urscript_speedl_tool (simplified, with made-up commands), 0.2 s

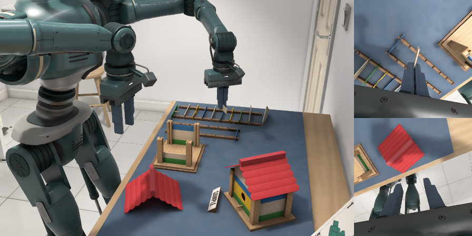R -130 433 856, 0 100 0, -39 0 -92, 40. L 143 538 1197, 1 100 0, -97 1 -26, 1. Base. Camera 1513, 0 44 90, 100 1 0

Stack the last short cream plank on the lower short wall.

right: speedl(in_tool([0.000, 0.000, 0.000, 0.00, 0.00, 0.00]), a=5)
right: rq_move(163)
left: speedl(in_tool([0.078, 0.123, -0.010, -0.03, -0.02, -0.69]), a=5)
left: rq_move(255)
set_base([0.000, 0.000, 0.00])
